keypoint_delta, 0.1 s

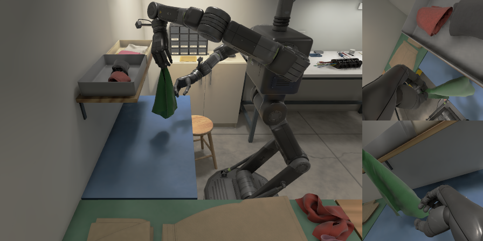R -2 538 1094, -15 45 -88, -99 0 17, 22, tips 15 28 124, 21 65 125, 4 66 125, -13 66 122, -28 68 109. L -81 346 991, 29 95 13, 22 -20 96, 0, tips 15 -44 123, 21 -56 125, 4 -53 125, -13 -50 121, -28 -52 109. Base. Camera 1538, 0 55 84, 100 0 0

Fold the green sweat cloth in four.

R500500500t500501500i500500500m500500500r500500500l500499500 L500500500500500500500500500t502490496i500508497m500503498r500500500l500500500 B500500500
